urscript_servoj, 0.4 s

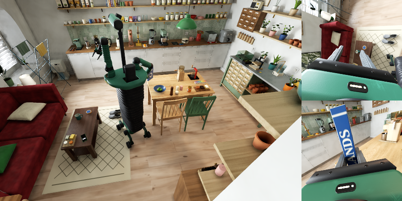R joints 83 116 25 90 -25 -98 145, 345 -600 951, 44 -89 -14, -89 -45 3, 30. L joints 56 -2 68 118 136 -50 5, 487 227 1427, 42 49 -76, -39 -66 -64, 64. Torso joints 923. Base. Camera -1567 583 2263, 64 -40 -66, -54 -84 -1
servoj([1.4421, 2.0160, 0.4391, 1.5789, -0.4303, -1.7024, 2.5375]) # right
rq_move(186) # right
servoj([0.9859, -0.0317, 1.1951, 2.0599, 2.3754, -0.8795, 0.0819]) # left
rq_move(107) # left
set_torso([0.923])
set_base([0.000, 0.000, 0.0000])

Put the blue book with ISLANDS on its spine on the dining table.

servoj([1.4974, 2.1845, 0.3530, 1.1692, -0.5185, -1.6068, 2.7671]) # right
rq_move(255) # right
servoj([0.9881, -0.0328, 1.1918, 2.0627, 2.3764, -0.8741, 0.0786]) # left
set_base([0.000, 0.000, -0.0002])
